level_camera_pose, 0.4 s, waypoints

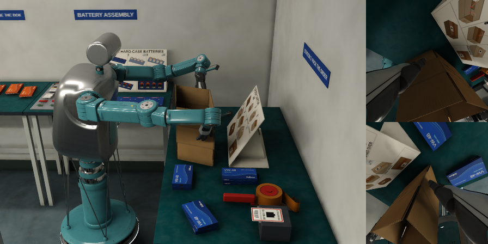R 83 814 1660, -12 -1 99, -18 98 -2, 24, tips 55 104 74, 27 141 98, 4 145 110. L 76 812 1986, -12 0 -99, 18 -98 -2, 24, tips 56 -104 74, 27 -144 97, 6 -142 113. Base. Camera 1066, -1 45 90, 100 1 0
R521704665488499599482598498024t500500500i500500500m500500500 L519703746488500401518402498024t500500500i500500500m500500500 B500500500

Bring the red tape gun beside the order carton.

R520703663488499599482598498029i499502499m500508492 L519703748488499401518402499030i500501500m499489490
